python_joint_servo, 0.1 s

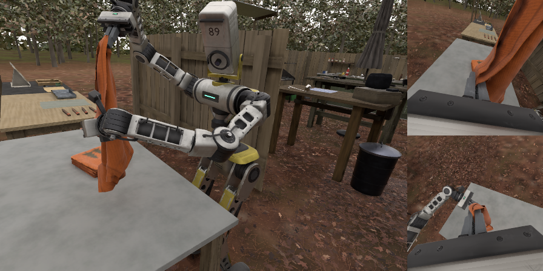R joints 125 23 -75 69 103 -83 14, 520 -37 1354, 52 46 -72, 66 -75 0, 3. L joints 74 24 -53 59 120 -69 -62, 596 25 1096, 8 -93 -35, -100 -9 0, 3. Torso joints 408. Base. Camera 733 772 1347, -57 -74 -35, -80 60 6
right.servo_j([2.181, 0.395, -1.309, 1.204, 1.792, -1.453, 0.247])
right.gripper.move(0.003)
left.servo_j([1.286, 0.411, -0.920, 1.031, 2.094, -1.199, -1.078])
left.gripper.move(0.003)
torso.move(0.408)
base.move(0.000, 0.000, 0.000)

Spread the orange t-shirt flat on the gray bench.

right.servo_j([2.150, 0.414, -1.278, 1.187, 1.835, -1.478, 0.140])
right.gripper.move(0.000)
left.servo_j([1.309, 0.473, -0.913, 1.057, 2.089, -1.273, -1.051])
left.gripper.move(0.000)
